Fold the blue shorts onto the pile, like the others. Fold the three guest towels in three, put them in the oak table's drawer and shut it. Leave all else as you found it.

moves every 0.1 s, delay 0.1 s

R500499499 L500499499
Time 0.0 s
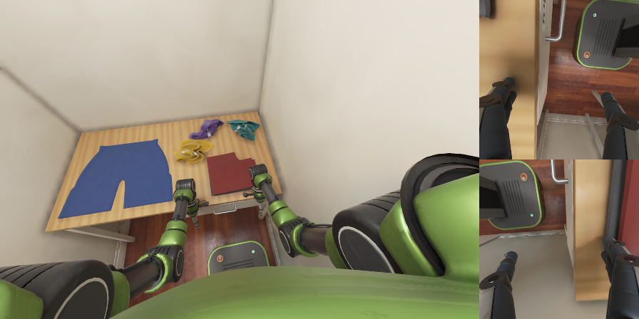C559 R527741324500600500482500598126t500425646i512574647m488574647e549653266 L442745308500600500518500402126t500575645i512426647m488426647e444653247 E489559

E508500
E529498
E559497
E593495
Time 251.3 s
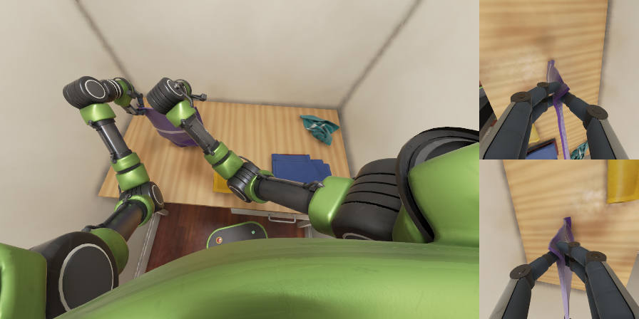C564 R453637370501597526495526404000t500495646i512504646m488505647e509633292 L401637373502597526526475593000t500504646i512494647m488494647e425638278 E488564

R500521469 L500520469497500501500
R500521467496500500500 L500521467496500501500
R501521467496500500500 L500521467496500500500
R501522470496500500500 L500522470496500500500
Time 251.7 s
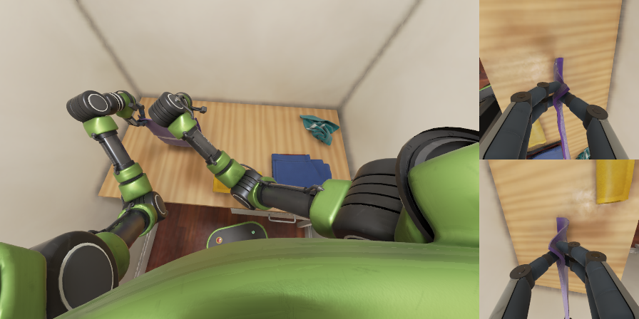C564 R453644361501598522495522403000t500495646i512504646m488505647e511637287 L401644363501597522526478594000t500504646i512494647m488494647e427643270 E488564

R500523472496500500500 L499522472496500500500
R500523473496500500500 L500523474496500500500
R500523474496500500500 L500524474496500500500
R501524474496500500500 L500524474496500500500
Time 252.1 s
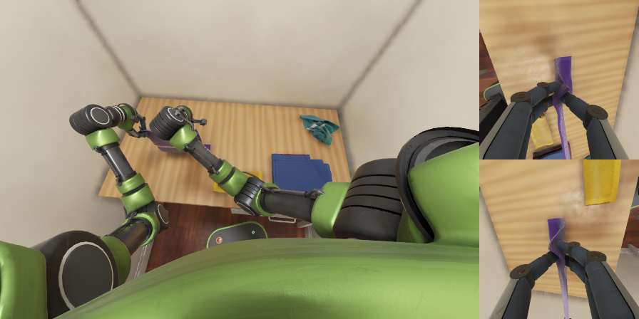C564 R452651352501598518495518402000t500495646i512504646m488505647e514640282 L400651355501598518526482595000t500504646i512494647m488494647e430646263 E488564

R501524475496500501500 L500524474496500501500
R501525474496500501500 L500524475496500501500
R500525475496500500500 L500524475496500501500
R500525475496500500500 L500524475496500500500
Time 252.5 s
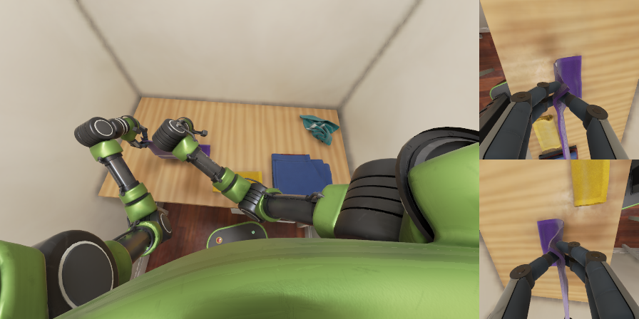C564 R452659344500599514494514401000t500495646i512504646m488505647e518642278 L400659347501599514526486596000t500504646i512494647m488494647e432648256 E488564

R500525475496499500500 L500525475496500500500
R501525475 L500524475496500500500
R501525475496500500500 L500524475496500500500
R500524475 L500524475
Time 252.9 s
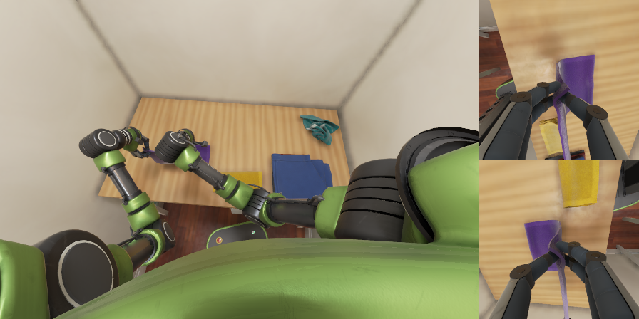C564 R451667336500599510495510401000t500495646i512504646m488505647e521645274 L400667339501599510526490596000t500504646i512494647m488494647e435650250 E488564

R500524475496500500500 L499524475497500501500
R500524474 L500525475497500501500
R500524474497500501500 L500524474497500501500
R501524474497500501500 L500524474497500500500
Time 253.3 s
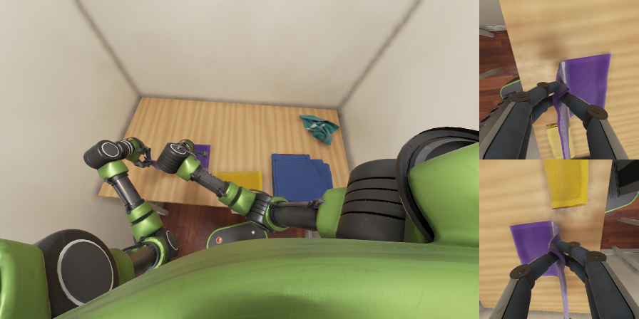C564 R451675329501600507495507400000t500495646i512504646m488505647e524646270 L399675332500600507526493596000t500504646i512494647m488494647e439652243 E488564

R500524475496500501500 L500524474497500500500
R501525475 L500524475497500500500
R500525475497500500500 L500524475497500500500
R500524475497500500500 L500524475497500500500
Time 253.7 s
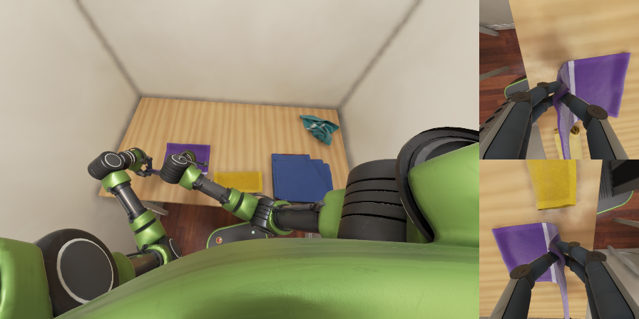C564 R450683321500600504495504400000t500495646i512504646m488505647e527648268 L399683324501600504526496596000t500504646i512494647m488494647e443652237 E488564

R501521477497500500500 L500521478497500501500
R501517481 L500518481497500501500
R501513486498500500500 L500513486
R501509491 L500509490
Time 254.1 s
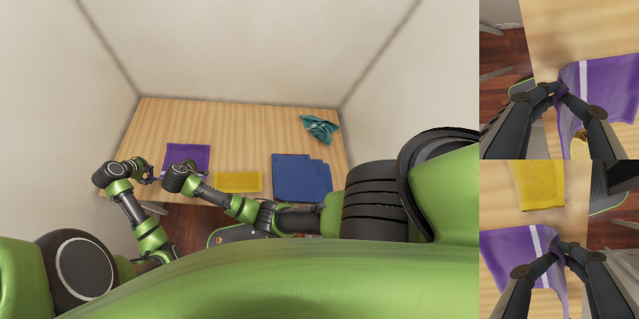C564 R450689315500600501495501400000t500495646i512504646m488505647e529648266 L398690318500600501526499597000t500504646i512494647m488494647e446652233 E488564

hold
R501502497
hold
hold
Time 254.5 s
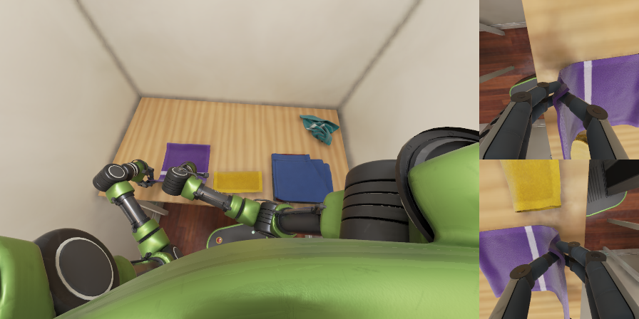C564 R450691314500600500495500400000t500495646i512504646m488505647e529649265 L398691316500600501526499597000t500504646i512494647m488494647e446652232 E488564

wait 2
R502499498 L501499498
R501498497 L501498497
R501497494 L501497494
R501496492 L501496492
R501495489 L501495489
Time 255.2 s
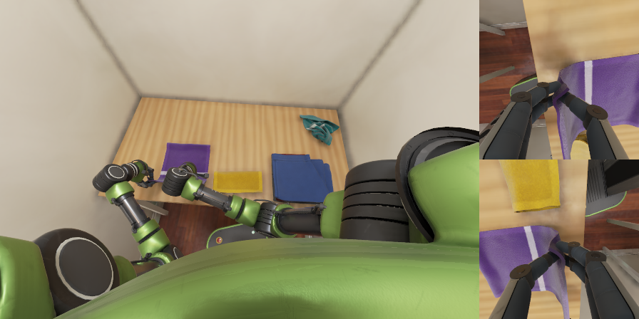C564 R450691313500600500495500400000t500495646i512504646m488505647e529649265 L398691315500600501526499597000t500504646i512494647m488494647e447652231 E488564

R501494487 L500494487
R501493485 L500493485
R501493485 L500492485
R501493486 L500493486
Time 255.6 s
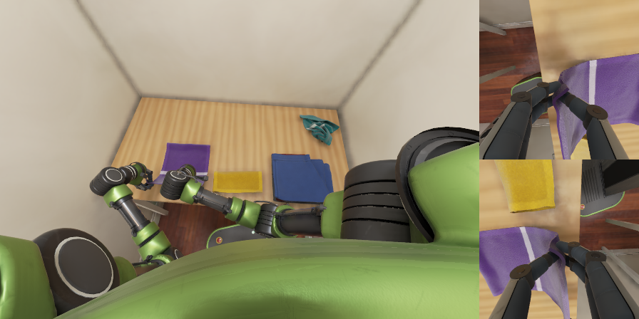C564 R450689309500600500495500400000t500495646i512504646m488505647e530649264 L398689312500600501526499597000t500504646i512494647m488494647e449652230 E488564

R501494488 L500494488
R501496491 L501496491
R501497493 L501497494
L501498496
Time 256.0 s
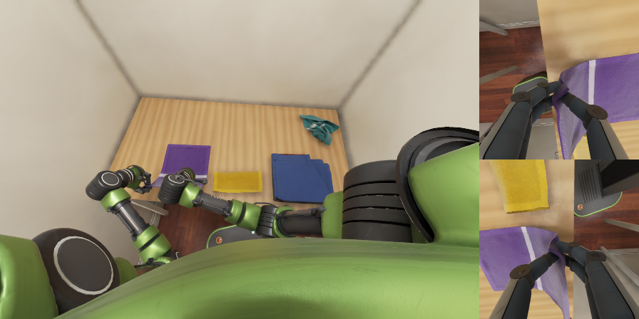C564 R450687305500600500495500400000t500495646i512504646m488505647e530649263 L398687308500600501526499597000t500504646i512494647m488494647e450652228 E488564

hold
hold
hold
R501500501 L501500501
R501502503 L500501503
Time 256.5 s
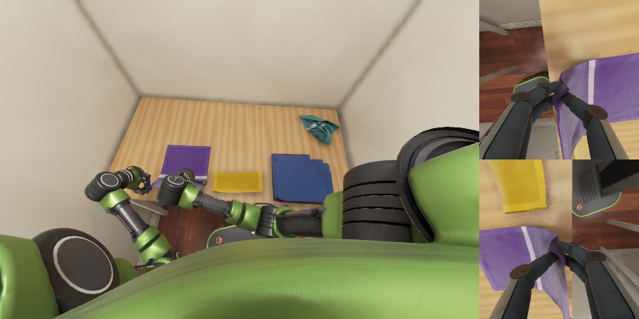C564 R450687305500600500495500400000t500495646i512504646m488505647e530649263 L398687308500600501526499597000t500504646i512494647m488494647e450652228 E488564

R501504507 L500503507
R501507511 L500506511
R501510516 L500510516
R501514520499500500500 L501513520499500500500
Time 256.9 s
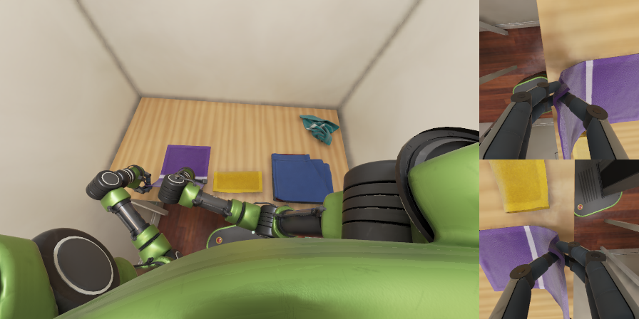C564 R449689307500600500495500400000t500495646i512504646m488505647e529649264 L398689310500600501526499597000t500504646i512494647m488494647e448652230 E488564

R502516522498500501500 L501516522498500500500
R502519523497500501500 L502518522497500500500
R503520522496500501500 L502520522496500501500
R503521521495500500500 L502521521495500501500
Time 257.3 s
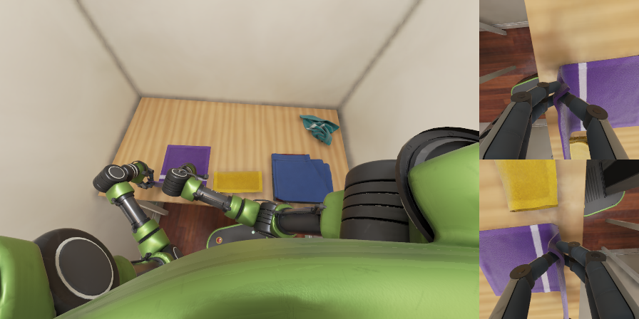C564 R449694314500600498495498400000t500495646i512504646m488505647e528648266 L398694317500600498526502597000t500504646i512494647m488494647e445652234 E488564

R503522520495500500500 L502521520495500501500
R502522520494500500500 L502522520494500500500
R502523519493500501500 L502522519493500500500
R502523519492500501500 L502523519493500500500
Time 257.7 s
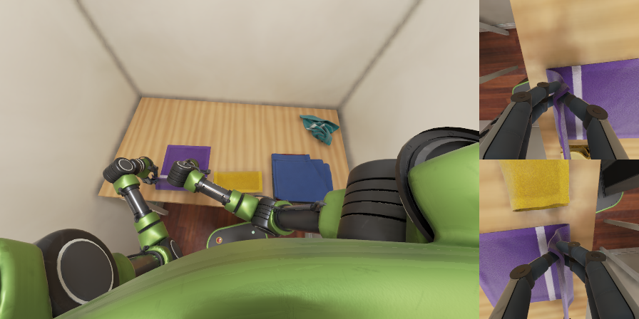C564 R450701321500600492495492400000t500495646i512504646m488505647e526647270 L398701323500600492526508596000t500504646i512494647m488494647e441652240 E488564

R503524517492500501500 L502523517492500501500
R502524516492500501500 L502524516492500501500
R502522513492500501500 L501521514492500501500
R502519511493500501500 L502518510493500501500
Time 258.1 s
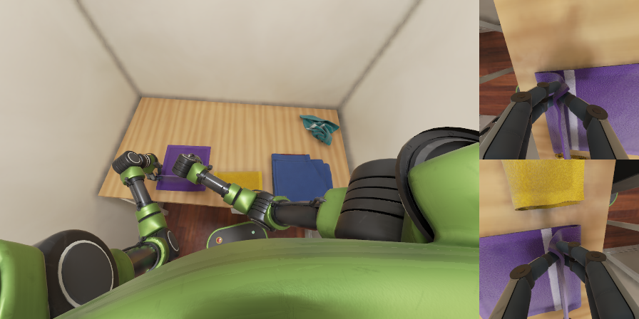C564 R450709326499599483495483402000t500495646i512504646m488505647e523645274 L399709329499599483526517595000t500504646i512494647m488494647e437651247 E488564

R502514507494500501500 L501513507494500501500
R502509504 L501509504
R502504502498500500500 L501505502498500500500
hold
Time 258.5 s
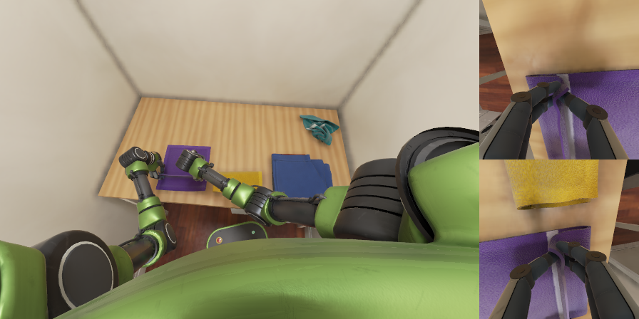C564 R450713328498597477495477403000t500495646i512504646m488505647e522644276 L399714331499597477526523594000t500504646i512494647m488494647e436650251 E488564

hold
R501500499
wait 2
Rt500530480i500478487m500476486 Lt500470480i500525486m500524487
Rt500519487i500487492m500486491 Lt500481487i500515491m500514492
Rt500497496i500506498m500505497 Lt500504497i500496498m500496498
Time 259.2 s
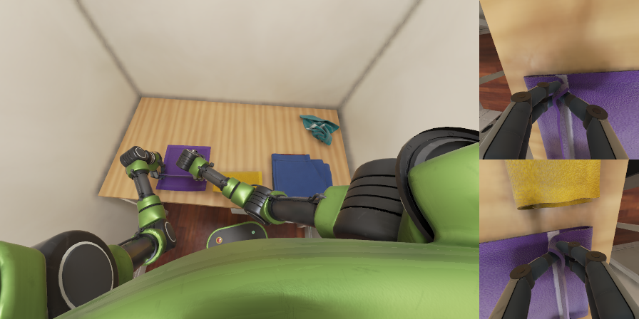C564 R450714328499597476495476403000t500495646i512504646m488505647e522644277 L399714331499597476526523594000t500504646i512494647m488494647e436650252 E488564

Rt500482499i500519500m500518499 Lt500518500i500484500m500483500
Rt500477501i500520501m500520501 Lt500522501i500481501m500480501
Rt500480502i500519502m500517502 Lt500520501i500482501m500483501
Rt500492501i500508501m500508501 Lt500509500i500491500m500492500
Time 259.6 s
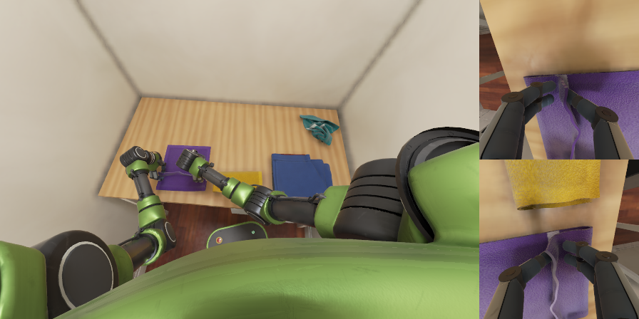C564 R450714328499597476495476403026t500478645i512520646m488521646e522644277 L399714331499597476526523594025t500521645i512480647m488479646e436650252 E488564

Rm500502500 Lt500502500i500497500m500498500
Rt500501500
Ri500499500
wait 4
R501499500
hold
hold
R501499502 L501499502
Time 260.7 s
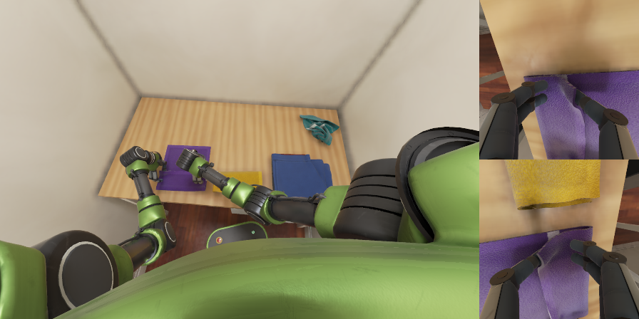C564 R450714329499597476495476403034t500473645i512525647m488525647e522644277 L399714331499597476526523594034t500526645i512475647m488475646e436650252 E488564

R501499506502500500500 L501498506502500500500
R502498513504500500500 L501497513504500500500
R502497520506500500500 L501496519506500500500
R503494528507500500500 L501493528507500500500
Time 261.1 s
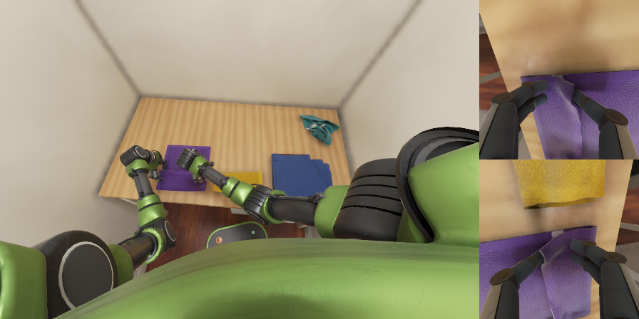C564 R450714332499598479495479402034t500473645i512525647m488525647e521644278 L399714335499598479526520594034t500526645i512475647m488475646e435650253 E488564

R503490535508500500500 L501490535508500500500
R503487540509500500500 L502487540509500500500
R504485541509500500500 L502485542509500500500
R504487542508500500500 L502487542509500500500
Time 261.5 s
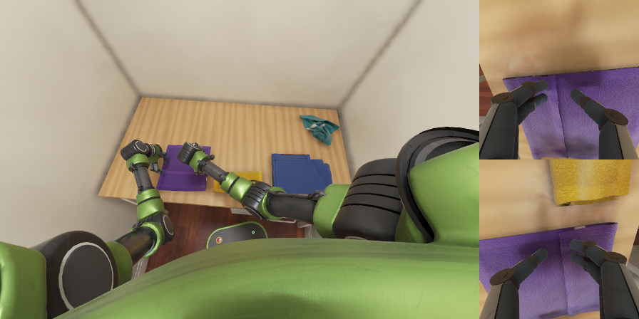C564 R451710344499599488495488401034t500473645i512525647m488525647e520642281 L399710346499599488526512596034t500526645i512475647m488475646e433648258 E488564

R503491542508500500500 L502490542508500500500
R504496543506500500500 L502496543506500500500
R503499544505500500500 L502499544505500500500
R504503544504500500500 L503502544504500500500
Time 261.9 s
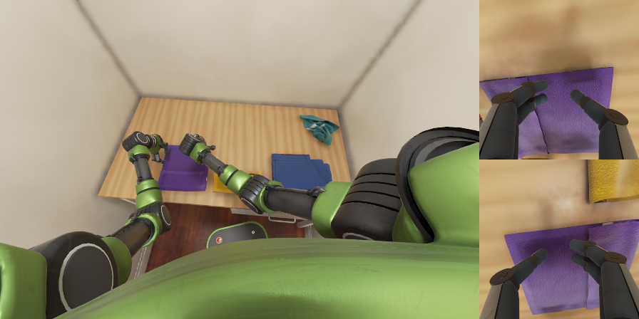C564 R452709358499600495495495400034t500473645i512525647m488525647e517639287 L399709360499600495526505596034t500526645i512475647m488475646e430644267 E488564

R504505543504500500500 L503504543504500500500
R504506539504500500500 L503505538504500500500
R503506532504500500500 L503506532
R503505523 L502505523503500500500
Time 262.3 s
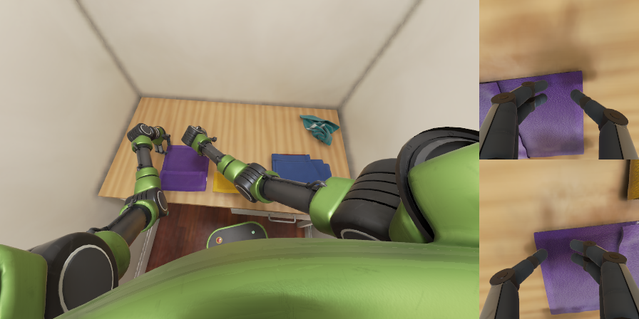C564 R453711370500600498495498400034t500473645i512525647m488525647e513633295 L400711373500600498526502597034t500526645i512475647m488475646e428639277 E488564

R502504515 L502504516
R502502508
R502500504501500500500
hold
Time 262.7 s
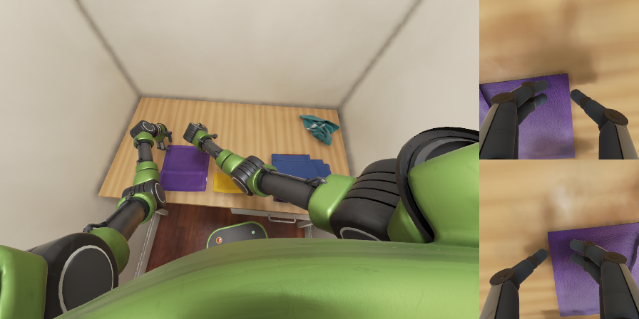C564 R453712375500600500495500400034t500473645i512525647m488525647e511630298 L400712377500600500526500597034t500526645i512475647m488475646e427637281 E488564

hold
hold
R501501499 L501500499
R501503499 L501502500
R502507499 L502506500
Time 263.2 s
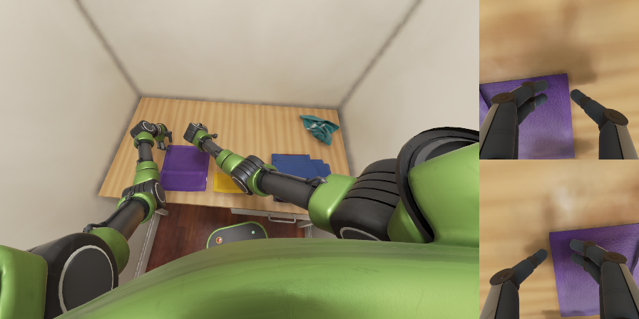C564 R453712375500600500495500400034t500473645i512525647m488525647e511630298 L400712377500600500526500597034t500526645i512475647m488475646e426636281 E488564

R503510499 L502510500
R503513499 L502513499
R503513500 L502513499
R503511500 L502511499
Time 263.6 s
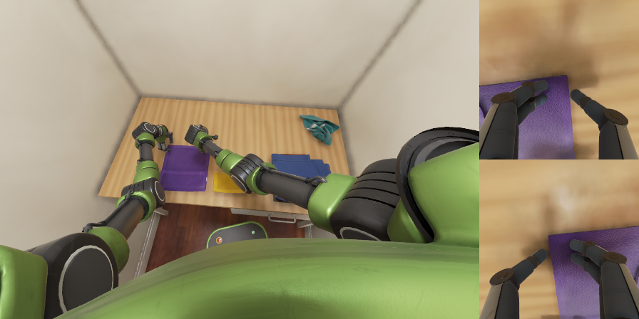C564 R454716375500600500495500400034t500473645i512525647m488525647e510629300 L400716378500600500526500597034t500526645i512475647m488475646e426635283 E488564

R502508499 L502508499
hold
hold
hold
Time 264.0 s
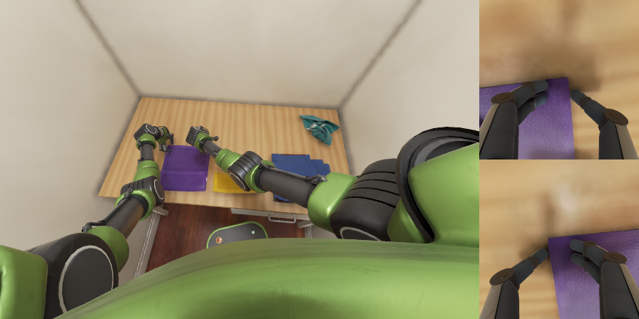C564 R454718375500600500495500400034t500473645i512524646m488525646e509628301 L400718378500600500526500597034t500526645i512475647m488475646e426635284 E488564

hold
Rt500504500i500497500m500496500 Lt500496500i500504500m500503500
Rt500505500i500496500 Lt500495500i500505500m500504500
Rt500505500i500496500m500496500 Lt500495500i500505500
Rt500505500i500496500m500496500 Lt500495500i500505500m500504500
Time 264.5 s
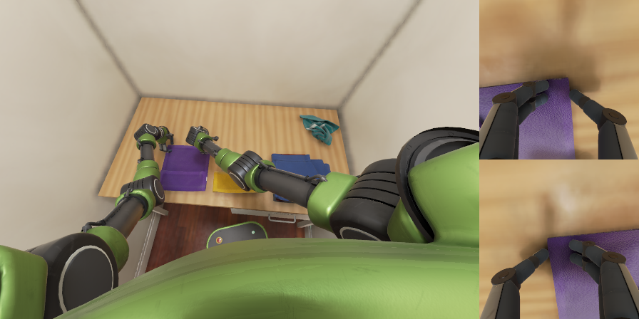C564 R454718375500600500495500400028t500477645i512522646m488522646e509627301 L400718378500600500526500597028t500522645i512478647m488477646e426635284 E488564

Rt500505500i500496500m500496500 Lt500495500i500505500m500504501
Rt500505500m500496500 Lt500495500i500505500
Rt500505500i500496500m500496500 Lt500495500i500505500m500504500
Rt500505500m500496500 Lt500495500i500505500m500505500
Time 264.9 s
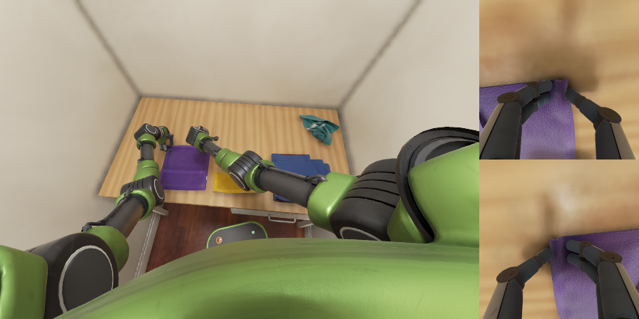C564 R453718375500600500495500400018t500483645i512518646m488519646e509627301 L400718378500600500526500597018t500517645i512482647m488481647e426635284 E488564

Rt500505500i500496501m500496500 Lt500495500i500505500m500505500
Rt500505500m500496500 Lt500495500i500505500m500505500
Rt500505500i500496500m500496500 Lt500495500i500505500m500505500
Rt500505500i500495500m500496500 Lt500495500i500506500m500505500
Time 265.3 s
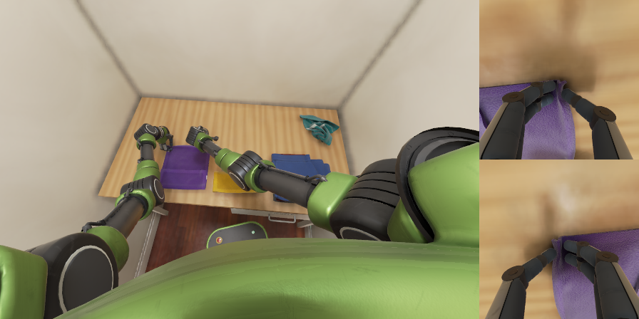C564 R453718375500600500495500400009t500489646i512515647m488515646e509627301 L400718378500600500526500597007t500511646i512488647m488486646e426635284 E488564

Rt500505500i500495500m500496500 Lt500495500i500506500m500505500
Rt500505500i500496500m500496500 Lt500494500i500506500m500505500
Rt500506499i500495500m500495500 Lt500493499i500507499m500506500
Rt500507499i500495500m500495500 Lt500498499i500508499m500506500
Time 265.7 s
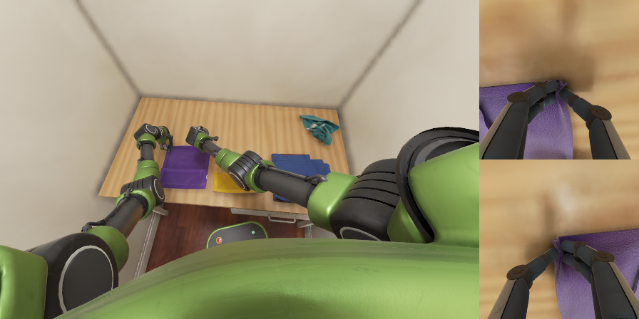C564 R453718375500600500495500400002t500492646i512512647m488512647e508627301 L400718378500600500526500597002t500508647i512490648m488488647e426635284 E488564

Rt500502499i500499500m500494500 Lt500491496i500508497m500506498
Rm500493499 Lt500479489i500516492m500515493
Rt500505498i500497499m500497499 Lt500469481i500523487m500522488
Rt500516493i500489496m500490495 Lt500466478i500526485m500525486
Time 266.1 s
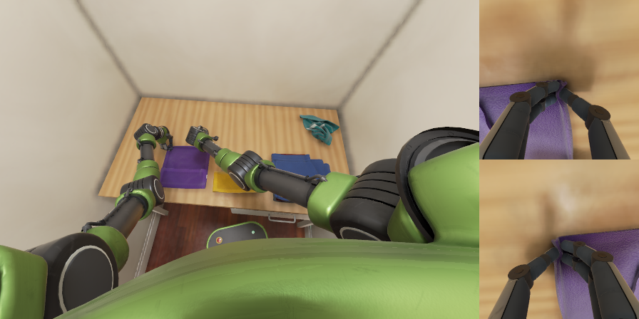C564 R453718375500600500495500400001t500492647i512512647m488510648e508627301 L400718378500600500526500597000t500508647i512492648m488490647e426635284 E488564

Rt500526485i500480491m500482490 Lm500525487
Rt500532478i500475487m500475486
R503501499t500531479 Lt500468479
Rt500530480m500476488
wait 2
R502498499 L501499499
R502496498 L501496498
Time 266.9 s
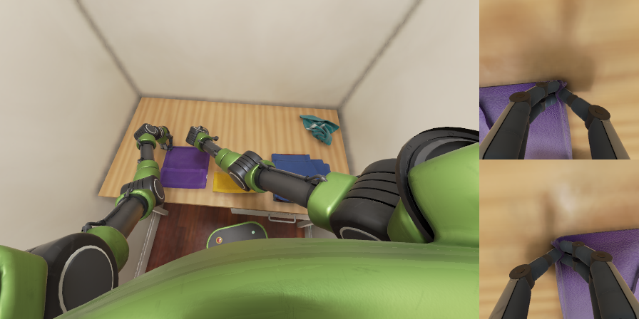C564 R453718375500600500495500400000t500496645i512509646m488509646e509628301 L400718378500600500526500597000t500507646i512492648m488491647e426635284 E488564

R501490497 L501491497
R500484495 L501484495
R499478492 L501477492
R499473489 L501472489
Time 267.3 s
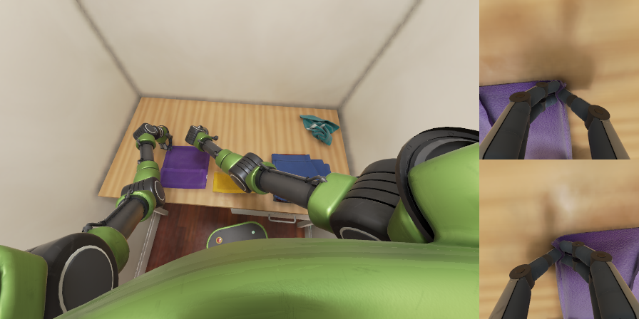C564 R453716374500600500495500400000t500496645i512509646m488509646e510629299 L401716377500600500526500597000t500506646i512493647m488491647e426636282 E488564

R500470486501500500500 L501469486501500500500
R500469483502500500500 L501469483502500500500
R500470479 L500470480
R500472477502500500500 L500472477502500500500
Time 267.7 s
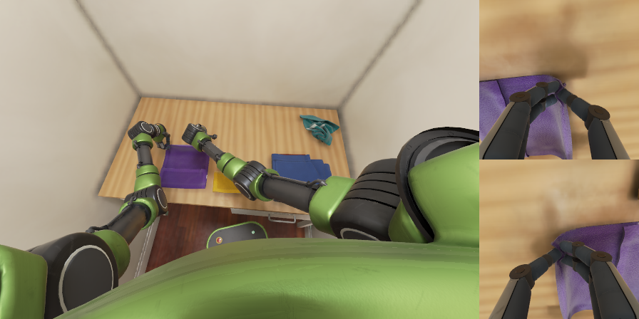C564 R453708371500600501495501400000t500496645i512509646m488509646e513634294 L400707374500600501526499597000t500506646i512493647m488491647e428640276 E488564

R500475475502500500500 L500476475502500500500
R500479473502500500500 L500479473502500500500
R500482471503500500500 L500482471503500499500
R500485469503500500500 L500484469503500499500
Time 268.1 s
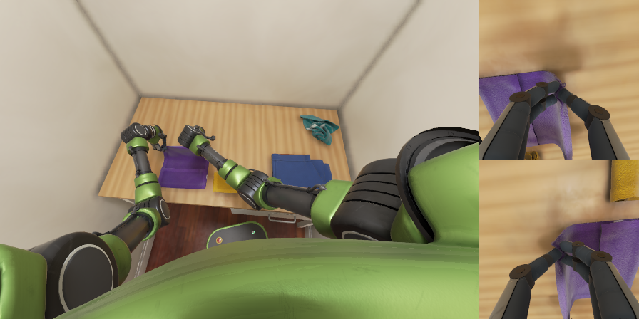C564 R452699364500600504495504400000t500496645i512509646m488509646e517639287 L400700367500600504526496596000t500506646i512493647m488491647e430644268 E488564

R500487467503500500500 L499487467503500500500
R500489466503500500500 L499489466503500500500
R500492466503500499500 L500492466503500500500
R500496466503500499500 L500496465503500500500
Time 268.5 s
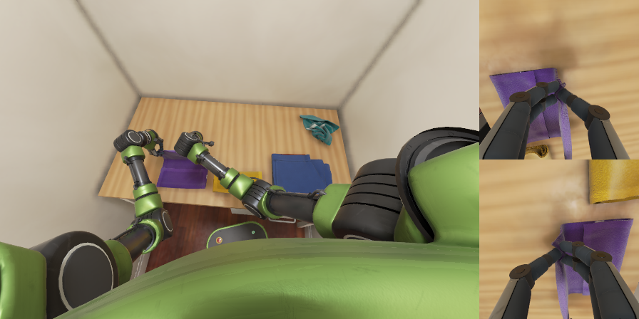C564 R452695353500600508495508400000t500496645i512509646m488509646e521644279 L399695356500600508526492596000t500506646i512493647m488491647e434649256 E488564

R500501466503500500500 L500501465503500500500
R499505466503500500500 L499505465503500500500
R499509466503500500500 L500508466503500500500
R499511467503500500500 L499511467503500500500
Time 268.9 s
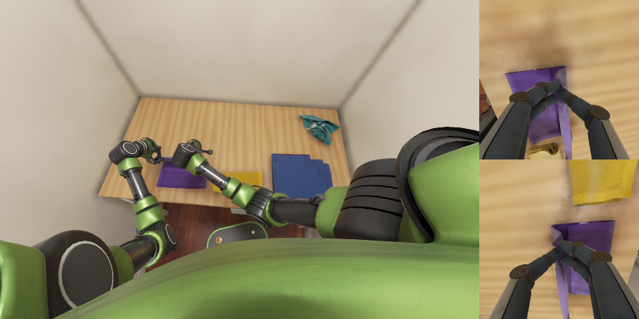C564 R451695344500599511495511401000t500496645i512509646m488509646e524646274 L399695347500599511526489596000t500506646i512493647m488491647e437651248 E488564

R500514468 L500513469
R500516470502500500500 L499515470502500500500
R500518472 L500518473
R500521474 L500521474
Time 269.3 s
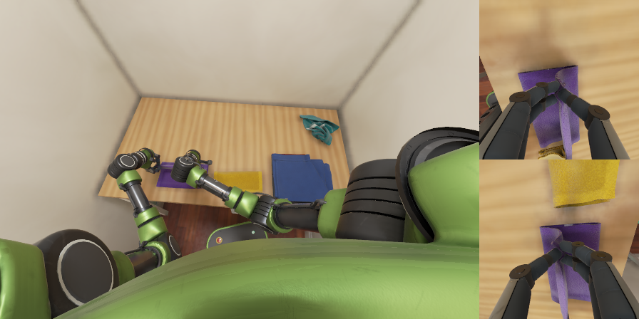C564 R451700333500599514495514401000t500496645i512509646m488509646e527648269 L398700336501599514526486596000t500506646i512493647m488491647e442652238 E488564

R500524475 L500524476
R500525477 L500525477
R500523480 L500523480
R501520485 L501520484
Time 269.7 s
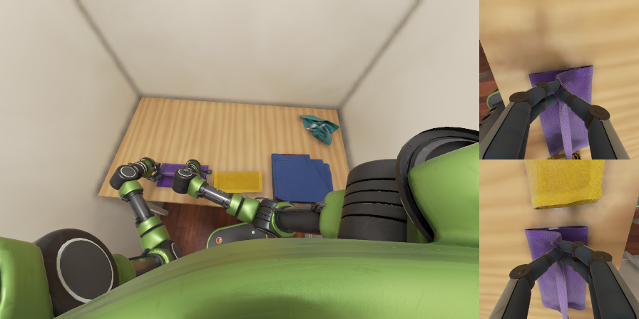C564 R450706326500599514495514401000t500496645i512509646m488509646e528648267 L398706329501599514526486596000t500506646i512493647m488491647e444652235 E488564

R501514489 L501515489
R501510493 L501509493
L501505496
hold
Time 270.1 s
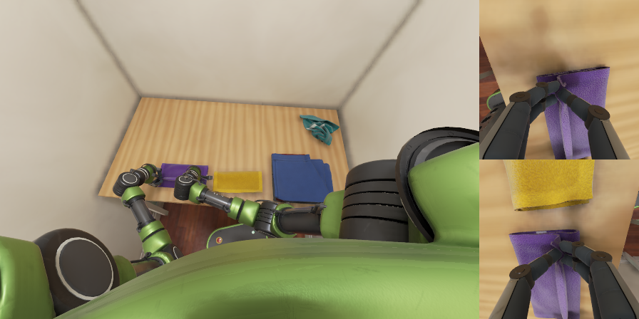C564 R450712323501599514495514401000t500496645i512509646m488509646e529649266 L398712325501599514526486596000t500506646i512493647m488491647e446652232 E488564

hold
hold
hold
R501500499499500500500t500525483i500481490m500480489 L501499499499500500500t500473483i500522488m500520490
R501500499498500500500t500507493i500495496m500494496 L501499499498500500500t500491493i500506495m500506496
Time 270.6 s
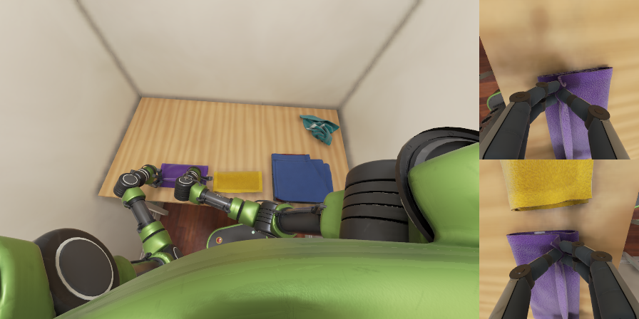C564 R450712322500599514495514401000t500496645i512509646m488509646e529649266 L398712325501599514526486596000t500506646i512493647m488491647e446652232 E488564

R501500499497500500500t500485499i500511500m500511500 L501499499497500500500t500513499i500488499m500489500
R501499499495500500500t500478501i500517501m500517501 L501499500495500501500t500521500i500481500m500483500
R501500499492500500500t500476502i500519502m500519501 L501499500492500501500t500523501i500479501m500482501
R501500500490500501500t500487501i500511501m500511501 L501500500490500501500t500513500i500488500m500489500
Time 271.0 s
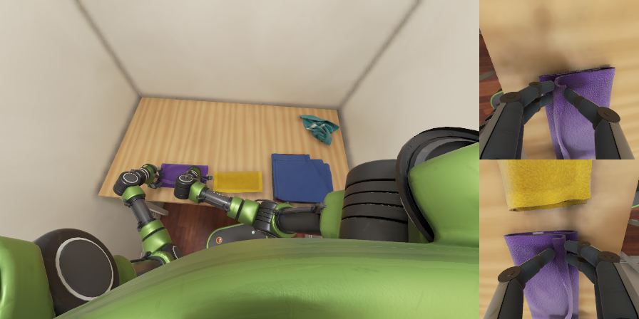C564 R450712322501600509495509401029t500477645i512523646m488523647e528648266 L398713325500600509526491596029t500524645i512477647m488477647e445652234 E488564

R501500500488500501500t500496500i500504500m500504500 L501500500488500501500t500504500i500496500m500496500
R501500500488500501500 L501500499488500500500t500499500
R501499499489500501500t500501500i500499500 L501499500489500500500i500501500m500501500
R501499499491500501500 L501499499491500500500
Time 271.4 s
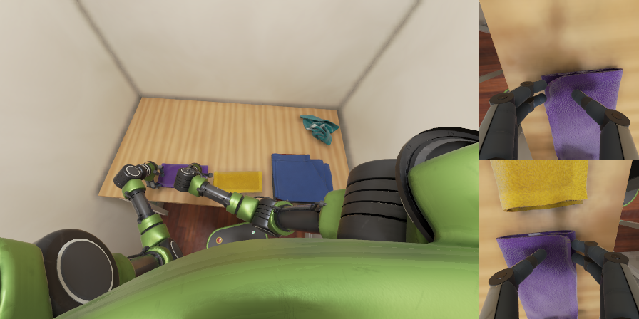C564 R450713322500600498495498400037t500472645i512527646m488527647e527648268 L398713324500600498526502597037t500528645i512473647m488473646e443652237 E488564

R501499499493500500500 L501499499493500501500
R501500499
R501500499498500500500
L501499499499500500500
